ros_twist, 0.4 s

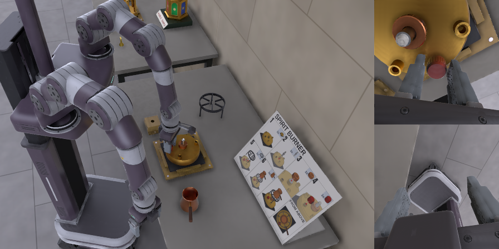R 381 -381 138, 0 0 -100, -55 -84 0, 86. L 393 -4 84, 0 0 -100, -28 -96 0, 34. Base. Camera 546 -894 1222, -7 67 -74, 99 15 5

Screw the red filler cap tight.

right_twist: {linear: {x: 0.000, y: 0.000, z: 0.000}, angular: {x: 0.00, y: 0.00, z: 0.00}}
right_gripper: {position: 0.086}
left_twist: {linear: {x: -0.002, y: 0.001, z: -0.005}, angular: {x: 0.00, y: 0.01, z: 1.67}}
left_gripper: {position: 0.034}
cmd_vel: {linear: {x: 0.000, y: 0.000}, angular: {z: 0.000}}
